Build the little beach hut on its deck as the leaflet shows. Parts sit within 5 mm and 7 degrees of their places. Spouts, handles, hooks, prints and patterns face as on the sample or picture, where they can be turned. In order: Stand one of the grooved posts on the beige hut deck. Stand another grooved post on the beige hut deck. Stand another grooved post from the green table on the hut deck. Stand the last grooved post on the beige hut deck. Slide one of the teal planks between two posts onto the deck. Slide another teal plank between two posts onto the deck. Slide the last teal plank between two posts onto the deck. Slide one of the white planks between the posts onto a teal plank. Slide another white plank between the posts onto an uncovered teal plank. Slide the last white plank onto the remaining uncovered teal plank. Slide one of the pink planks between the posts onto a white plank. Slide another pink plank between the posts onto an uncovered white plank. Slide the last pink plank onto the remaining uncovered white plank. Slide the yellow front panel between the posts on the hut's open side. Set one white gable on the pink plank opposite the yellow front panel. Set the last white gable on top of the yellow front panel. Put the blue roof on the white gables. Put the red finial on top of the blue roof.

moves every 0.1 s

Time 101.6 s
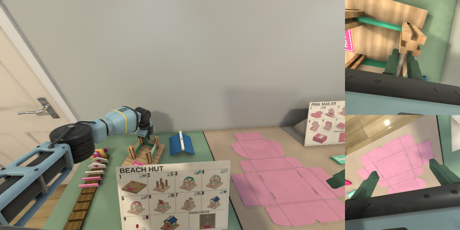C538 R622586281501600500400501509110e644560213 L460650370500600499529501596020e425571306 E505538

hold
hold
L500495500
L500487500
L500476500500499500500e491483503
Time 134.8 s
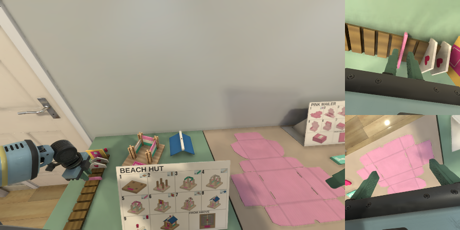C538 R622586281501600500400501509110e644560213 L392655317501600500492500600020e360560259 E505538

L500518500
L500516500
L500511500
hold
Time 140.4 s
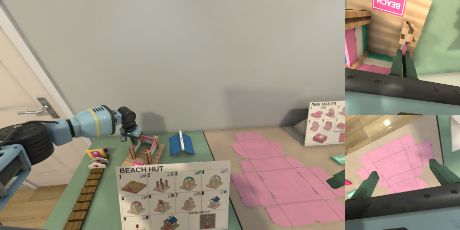C538 R622586281501600500400501509110e645560213 L444642358500600500404501528005e400565299 E505538

L500504500
hold
hold
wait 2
L500495500
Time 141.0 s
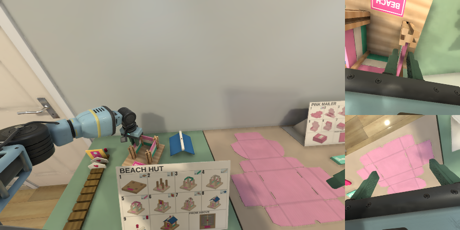C538 R622586281501600500400501509110e644560213 L444643358501600500404501529020e400565299 E505538

L500488500
L500479500500505500500
L498474500500510500500e494484500
L489476498500514500500
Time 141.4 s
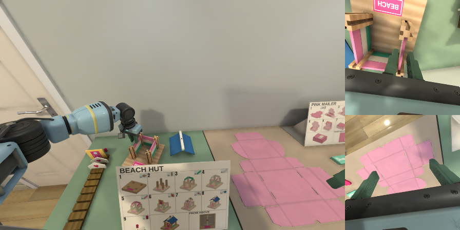C538 R622586281501600500400501509110e644560213 L444635358500600500407500536020e398561299 E505538

L478482496500517500500
L467491495500518500500
L462497494500518500500
L460500493500518500500
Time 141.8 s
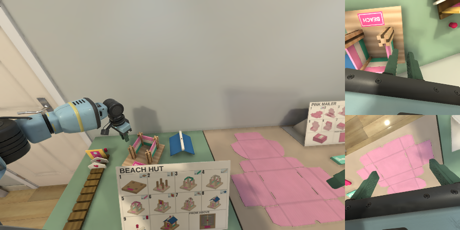C538 R622586281501600500400501509110e644560213 L431630356501600500420501559020e389558294 E505538

L460499494500518500500
L460499494500518500500e480495484
L460499494500518501500e481494483
L460499493500518501500e482496484
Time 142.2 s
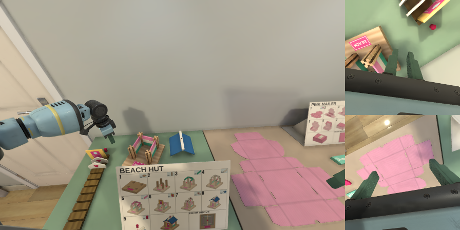C538 R622586281501600500400501509110e644561213 L413629354500600500439500579020e379557286 E505538

L459500493500518500500e483498484
L459499494500518500500
L461499494500518500500
L463503493500518500500
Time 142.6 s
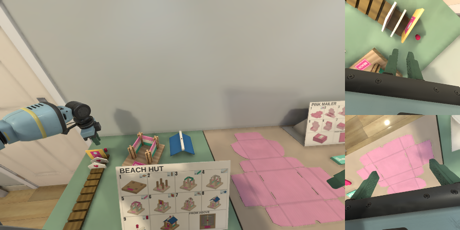C538 R622586281501600500400501509110e644560213 L396629350501600500463501593020e372556279 E505538

L468507495500518500500
L479515497500516501500
L492522499500513501500
L498520500500509500500
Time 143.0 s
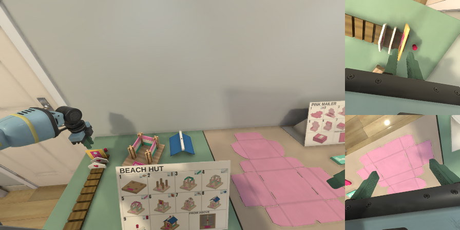C538 R622586281501600500400501509110e645560213 L386635349500600499486501599020e371558277 E505538

L500513501
L501506500500501500500
L501502500
hold
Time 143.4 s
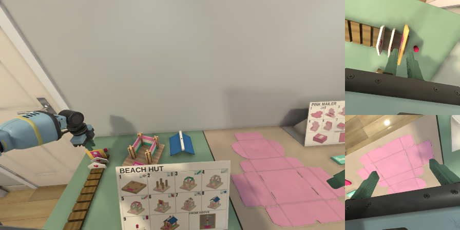C538 R622586281501600500400501509110e644560213 L386639349501600499490501599020e371560277 E505538

hold
L500505500501501500500
L500511500
L500519499
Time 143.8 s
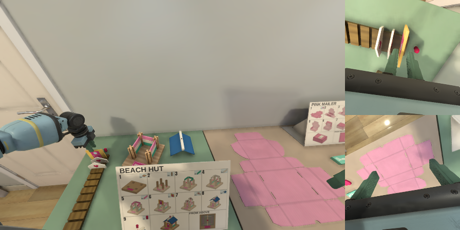C538 R622586281501600500400501509110e644560213 L386642349501600500491500600020e372561277 E505538

L500524500e506507506
L500521500
L501513501
L500507500
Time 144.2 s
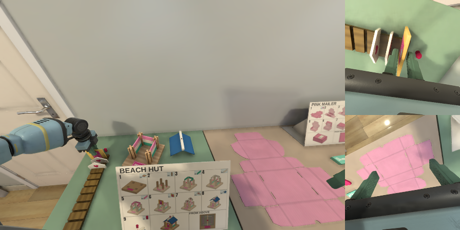C538 R622586281501600500400501509110e644560213 L387650349501600500491500600020e374564279 E505538

hold
hold
L500500499500500500480
hold
hold
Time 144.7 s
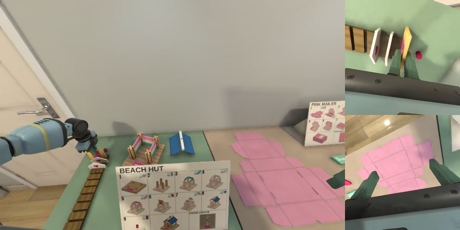C538 R622586281501600500400501509110e644560213 L386650349501600500491500600005e374564279 E505538

L500500500
hold
hold
L500495500
L500488500
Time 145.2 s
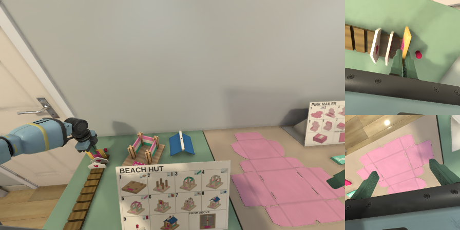C538 R622586281501600500400501509110e644560213 L386649349500600500491500600005e374564279 E505538

L500477500500502500500
L501466500500504500500
L503457500500505500500
L508454499499505500500
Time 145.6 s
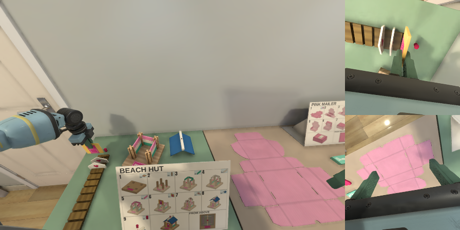C538 R622586281501600500400501509110e645560213 L387633349500600500496500600005e371558276 E505538

L522459499499506500500e499483501
L535469498500507500500e502486504
L544478497500507500500e506492508
L548486496500506500500e509496512
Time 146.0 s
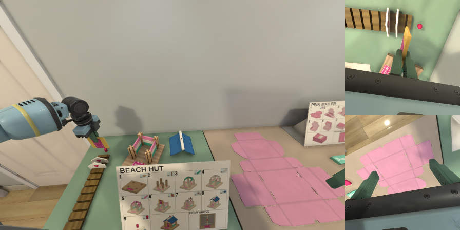C538 R622586281501600500400501509110e644560213 L403621348500600500506500600005e371553278 E505538

L550488497500506500500e512496515
L551489496499506500500e515497517
L551487497500505500500e517496518
L551488496500505500500e519496519
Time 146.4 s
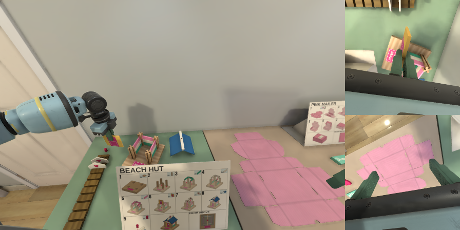C538 R622586281501600500400501509110e644560213 L425615346499600500515500599005e377551285 E505538

L550490496500506499500e521496520
L550489497500506499500
L549489497500506500500
L547491496500506500500
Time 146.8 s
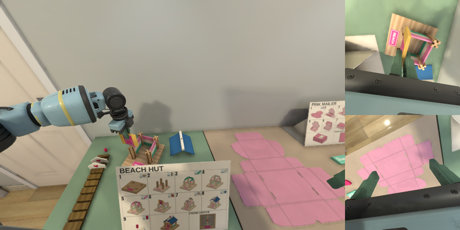C538 R622586281501600500400501509110e645560213 L447610344500600500524500597005e387549293 E505538

L533507497500505500500
L517522499500505500500
L506523500
L502514500500501499500
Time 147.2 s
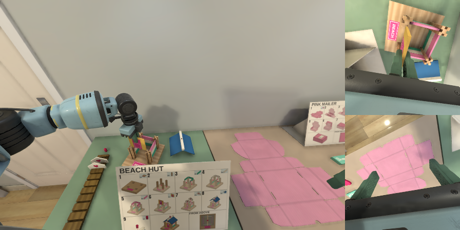C538 R622586281501600500400501509110e645560213 L455618344500600500529500596005e394553297 E505538

L500507500
hold
hold
L499500500
hold
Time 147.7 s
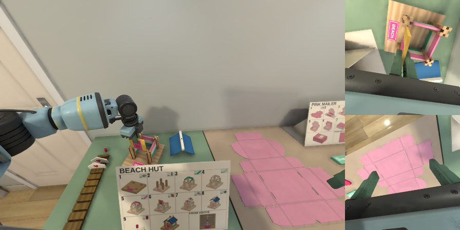C538 R622586281501600500400501509110e644560213 L454619344500600500529500596005e393554297 E505538

hold
L500501500
hold
L499502500
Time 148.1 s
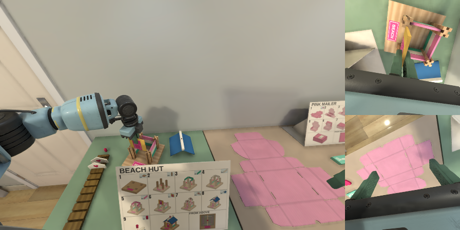C538 R622586281501600500400501509110e644560213 L454619344500600500529500596005e393554297 E505538

L500504500
L500505500e502499501
L500505500
L500505500
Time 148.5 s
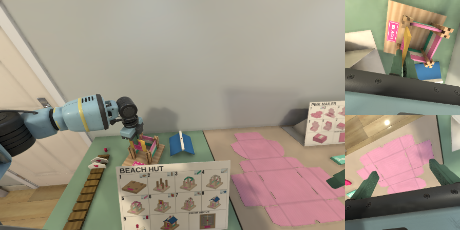C538 R622586281501600500400501509110e644560213 L454622344500600500529500596005e394554297 E505538

L500506500
hold
hold
L500500500
L500504500
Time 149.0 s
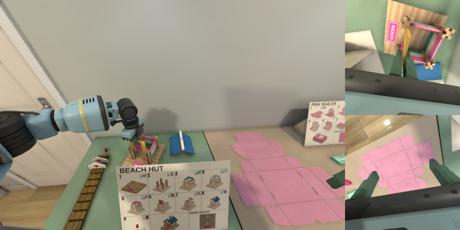C538 R622586281501600500400501509110e644560213 L454623344500600500529500596005e394555297 E505538

L500509500
L500517500
L500524500
L500530500500499500500
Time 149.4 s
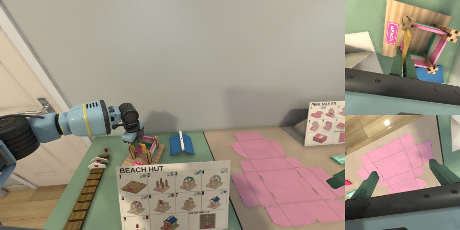C538 R622586281501600500400501509110e644560213 L454630344500600500529500596005e395558298 E505538

L500531500
L500529500e505511501
L500527500
L500519500
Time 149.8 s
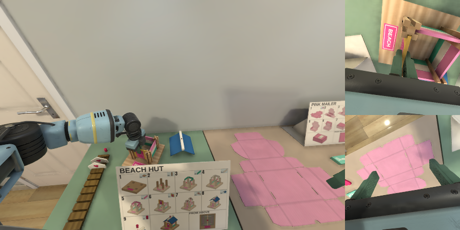C538 R622586281501600500400501509110e644560213 L454643344500600500528500596005e397564298 E505538

L500512500500500500515
L500505500
hold
hold
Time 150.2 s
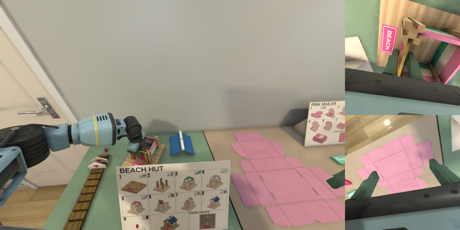C538 R622586281501600500400501509110e644560213 L454646344500600500528500596020e398566298 E505538

hold
hold
L500494500
L500488500
L500477500500499500500
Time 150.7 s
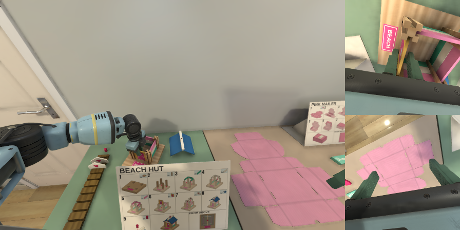C538 R622586281501600500400501509110e644560213 L454642344500600500528500596020e397565298 E505538

L498469499500497500500
L485469498500495500500
L469477494499494500500e475485486
L457487492499494500500e468488480
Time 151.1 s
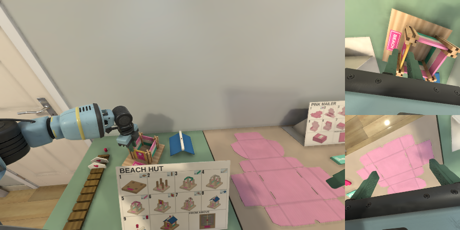C538 R622586281501600500400501509110e644561213 L445630342500600500521500598020e390559294 E505538

L451495492500494500500e467493476
L450500490500494500500
L450497492500494500500
L450499491499493500500
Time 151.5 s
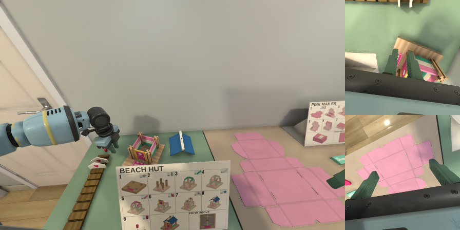C538 R622586281501600500400501509110e644561213 L423629339501600499511500599020e376556283 E505538

L449499491500493500500
L449499491500494500500
L451501491500494500500
L456510492500493500500e487497480
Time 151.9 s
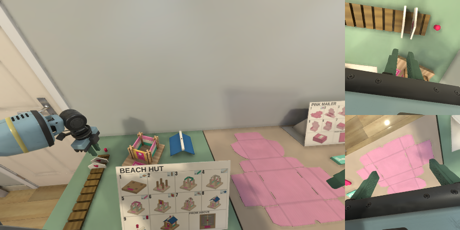C538 R622586281501600500400501509110e645561213 L401630335501600500501500600020e366556270 E505538

L462520494500493500500
L477528497500494500500
L492533498499495501500
L500526500500497501500
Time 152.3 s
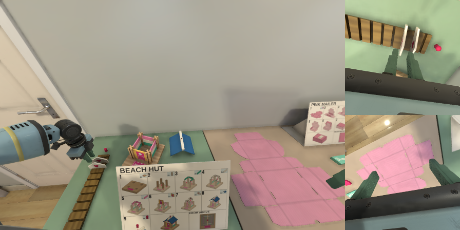C538 R622586281501600500400501509110e645560213 L393642333501600499493501600020e364558267 E505538

L501516501
L500507500500499500500
hold
hold
hold
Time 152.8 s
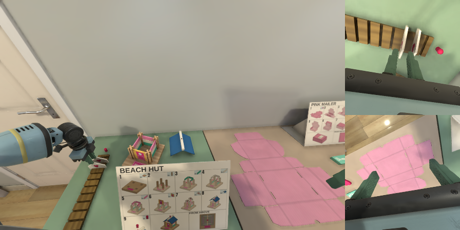C538 R622586281501600500400501509110e644560213 L393645333501600499492501600020e365559268 E505538

L500505500
L500512501501501500500
L500521501
L500525500
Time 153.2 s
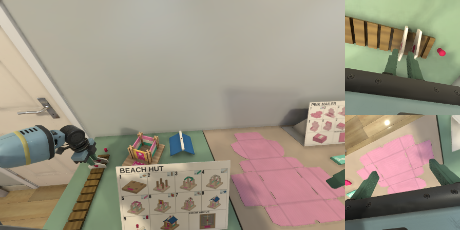C538 R622586281501600500400501509110e644560213 L393650333501600500492500600020e366561269 E505538

L500523500
L500515500
L500508500
hold
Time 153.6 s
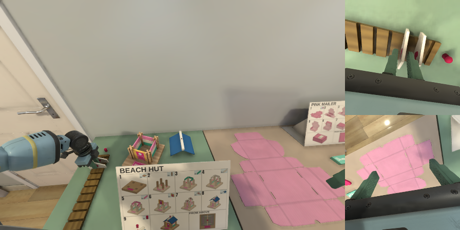C538 R622586281501600500400501509110e644560213 L393658333501600500492500600020e368564271 E505538

L500500500
L500500500500500500480
hold
L500500500
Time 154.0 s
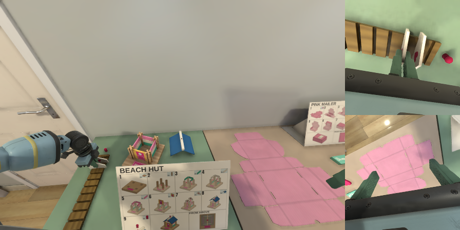C538 R622586281501600500400501509110e644560213 L393658333501600500492500600005e368565271 E505538

hold
hold
hold
L500494500
L500487500
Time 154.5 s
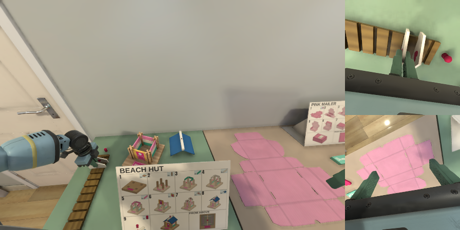C538 R622586281501600500400501509110e644560213 L393656333501600500492500600005e367564271 E505538

L500476500500501500500e495487496
L500465500500503500500
L501456500499504500500
L503452501499505500500
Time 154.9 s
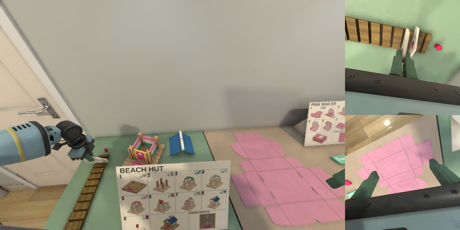C538 R622586281501600500400501509110e644560213 L393640334501600500497500600005e365558268 E505538

L510451505500506500500
L520455510500506500500
L533468517500506500500
L541481522499505500500e520494531
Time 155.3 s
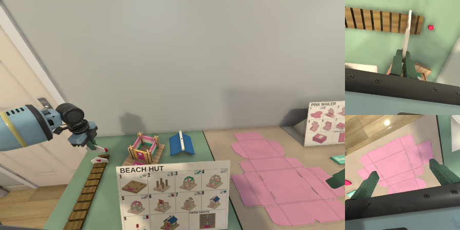C538 R622586281501600500400501509110e645560213 L404623339501600500506500600005e366554271 E505538

L545490524499505500500
L546493525500505500500
L546495524501505500500
L547496524501505500500
